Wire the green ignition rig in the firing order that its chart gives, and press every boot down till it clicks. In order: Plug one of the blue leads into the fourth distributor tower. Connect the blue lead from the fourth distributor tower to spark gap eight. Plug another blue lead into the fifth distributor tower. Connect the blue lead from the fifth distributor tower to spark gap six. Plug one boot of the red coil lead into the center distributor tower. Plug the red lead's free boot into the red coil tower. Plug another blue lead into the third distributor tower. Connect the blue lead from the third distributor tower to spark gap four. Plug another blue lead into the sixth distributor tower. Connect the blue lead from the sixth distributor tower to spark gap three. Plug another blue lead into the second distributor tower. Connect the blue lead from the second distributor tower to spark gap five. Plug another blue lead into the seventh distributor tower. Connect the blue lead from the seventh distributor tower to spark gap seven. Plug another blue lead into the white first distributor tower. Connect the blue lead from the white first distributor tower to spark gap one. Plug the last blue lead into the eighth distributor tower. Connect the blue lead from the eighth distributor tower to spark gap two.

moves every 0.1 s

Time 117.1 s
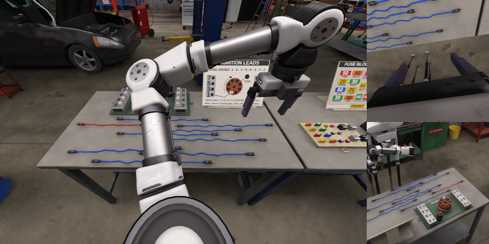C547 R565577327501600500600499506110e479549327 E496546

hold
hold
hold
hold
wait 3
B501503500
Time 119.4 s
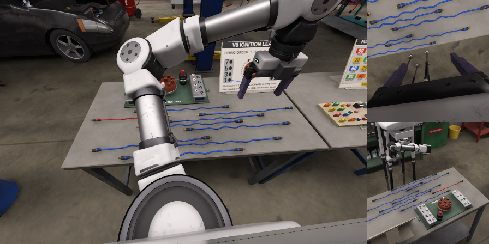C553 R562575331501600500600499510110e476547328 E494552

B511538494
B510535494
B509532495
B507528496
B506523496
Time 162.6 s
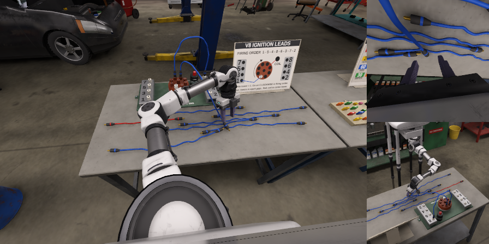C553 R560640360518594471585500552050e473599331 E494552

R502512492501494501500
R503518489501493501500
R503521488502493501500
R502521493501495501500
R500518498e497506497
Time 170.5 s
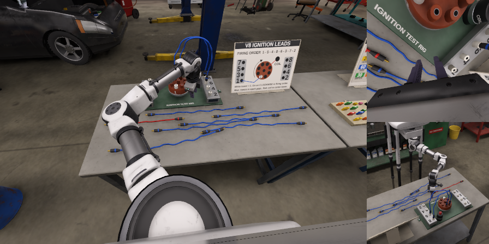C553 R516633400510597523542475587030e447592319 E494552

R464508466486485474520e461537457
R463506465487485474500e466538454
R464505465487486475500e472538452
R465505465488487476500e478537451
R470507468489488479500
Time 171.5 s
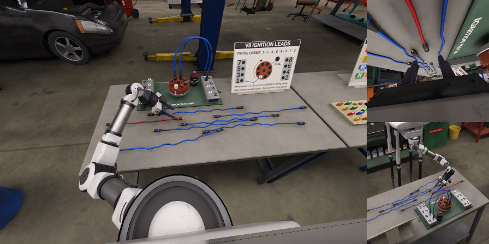C553 R489642372569572508490499599050e429624282 E494552

hold
hold
R500500500
R503503500500500500479
R508508500
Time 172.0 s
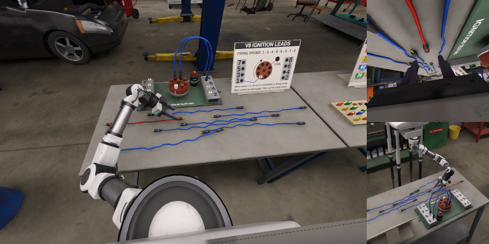C553 R490643372570571507490500599049e429625282 E494552

R513514501500501500500
R516518502
R515520502
R510519501
R505515500e503505499
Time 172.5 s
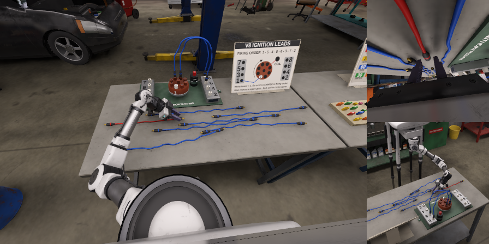C553 R497652372570571507491500600029e433629282 E494552

R502511500e501502499
R501507500
hold
hold
R500500500500500500471
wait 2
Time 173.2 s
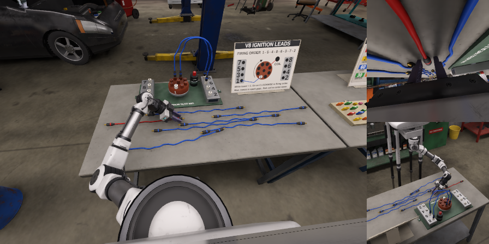C553 R497655372570571507491500600029e433630282 E494552

hold
hold
hold
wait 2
R500496500
R501490501500500501500
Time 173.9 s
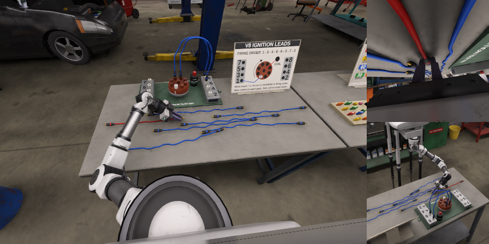C553 R497655372570571507491500600015e433630282 E494552

R504483502501500505500
R510479504502500510500
R517478508504500518500
R522478512506500524500e497458535
R524479514507501528500e503452542
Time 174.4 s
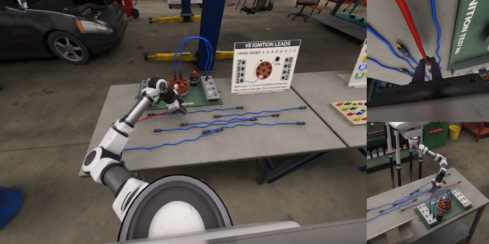C553 R505643376546588512492490599015e431617293 E494552

R524480516509501529500e512450546
R523482518511500529500e518451544
R521482520512499528500
R519482522514499527500
R518481525515499526500
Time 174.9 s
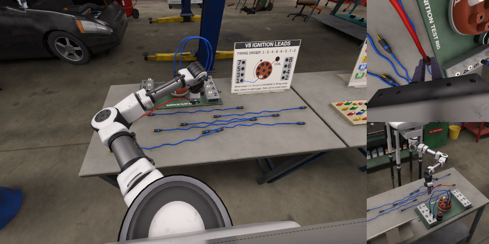C553 R516633387496594534503467594015e442592316 E494552

R515481529514501527500
R511480533513503528500e543463530
R503478538511505528500e541463523
R494476542508508527500e535467516
R481479544506510526500e522475508
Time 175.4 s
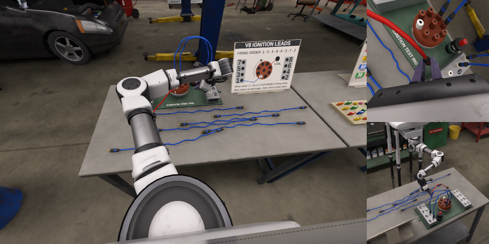C553 R519620407458573554531456584015e463573329 E494552

R469483544503512524500e509482502
R459491540498511519500e499487498
R454498534492509515500e494492496
R457503526489506511500e496498498
R465505518489502507500
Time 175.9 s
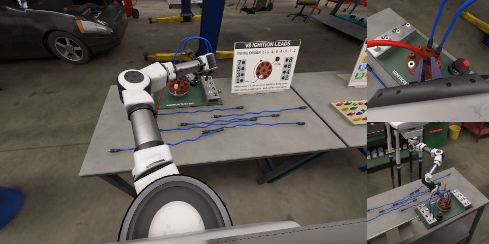C553 R498617425447564555555476580015e465567330 E494552

R477504511492500504500
R488503505495500502500
R495501501
R498500500
R499500500
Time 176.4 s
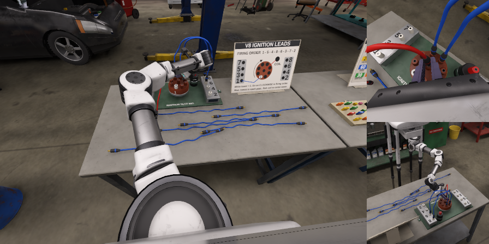C553 R493618427445566551555483582015e466568330 E494552

hold
hold
R500500500495500502500
R501500501491500504500
R502500501490500505500
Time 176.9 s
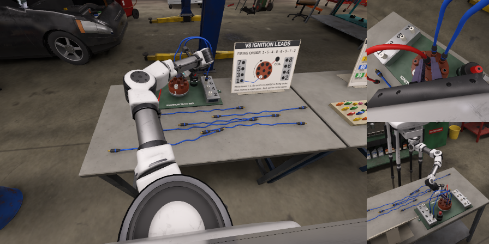C553 R493618428443568547555490583015e469568331 E494552

R502501501490500505500
R501504501494500504500
R500507500498500502500e506501502
R499509500e501501500
R500509500
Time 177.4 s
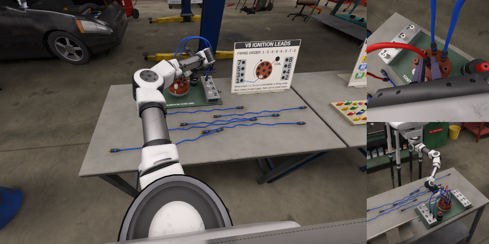C553 R494620428439568541556500583015e474569333 E494552

R499511500
R499514500
R499514500
R499515500
R499515500
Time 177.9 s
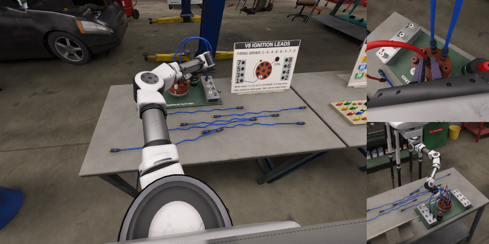C553 R494623428439567542556499583015e474571334 E494552

hold
R499508500
R499505500
R499502500
R499499500
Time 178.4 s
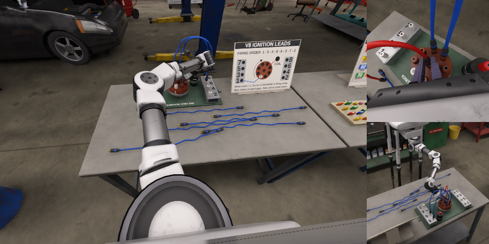C553 R494623428439568541556500583015e474571333 E494552

R499498500
hold
R499498500500500500500
hold
R500500500
hold
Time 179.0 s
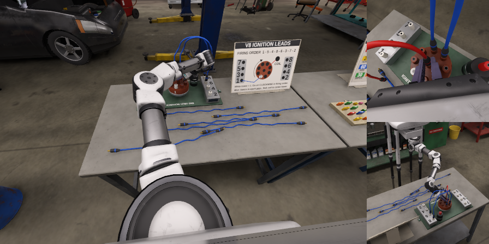C553 R494623428440569540556500583015e474571333 E494552

hold
hold
R500500500500500500510
hold
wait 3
R502497498
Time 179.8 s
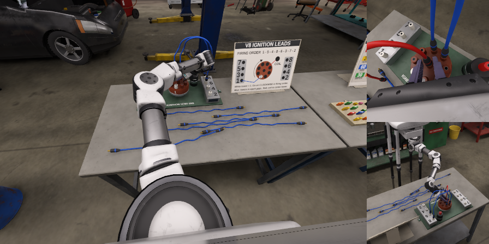C553 R494623428440569540556500583025e474571333 E494552

R505492496
R508487490499504500500
R510484484497509500500
R503484476495516499500
R494487468493522498505e450481475
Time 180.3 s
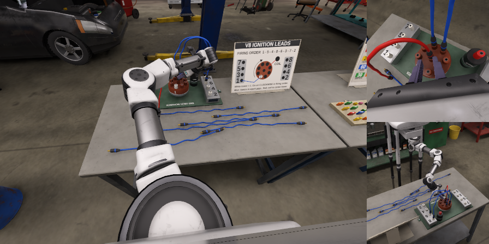C553 R497617421446571545566503575025e466566329 E494552

R482494462491527498500e440481465
R475500459490529498500e436487456
R469505460490530498500e437493449
R466507463490531498500
R464508467490531498500
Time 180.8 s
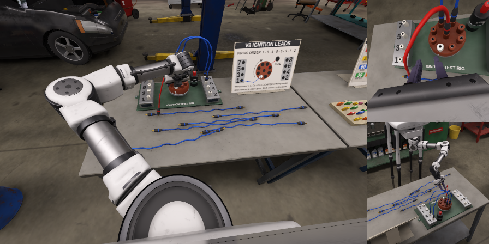C553 R483616401475581554595510530030e434560306 E494552

R463509470490531498520
R462508471490531498500e465510448
R461505471490531498500e472511452
R462503470491529498500e478512457
R463503469492527498500e483513462
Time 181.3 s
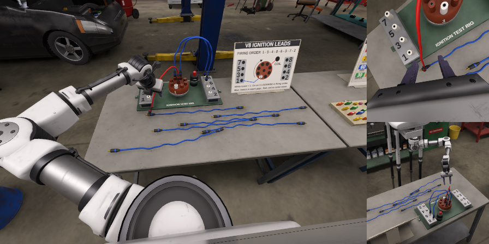C553 R463620385506590543596507473050e416566280 E494552

R469506473492525498500
R476509478493523499500
R487511487495517500500
R494511494496511500500
R499507498
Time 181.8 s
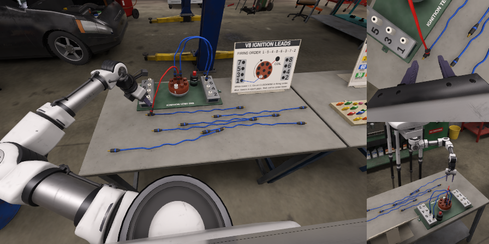C553 R452624375521594528580500440050e412573272 E494552

R500503500499502500500
hold
hold
R500508502498500502479
R500518504496501505500e504498512
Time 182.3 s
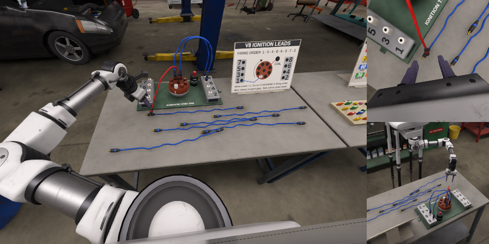C553 R452625375521594527579500439050e413573274 E494552

R501529506495501507500e506500518
R501536507494501507500e508505523
R502536507495501505500e507508519
R503531506e505509513
R503523505e503511508
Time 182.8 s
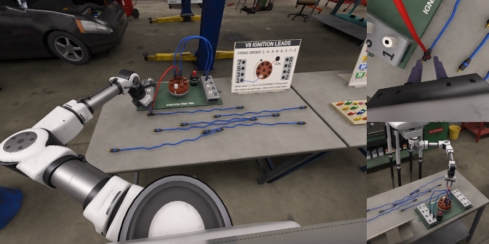C553 R453643379512598518578502437029e416576283 E494552

R503517505e502509505
R503512505e502507505
R503509503
hold
hold
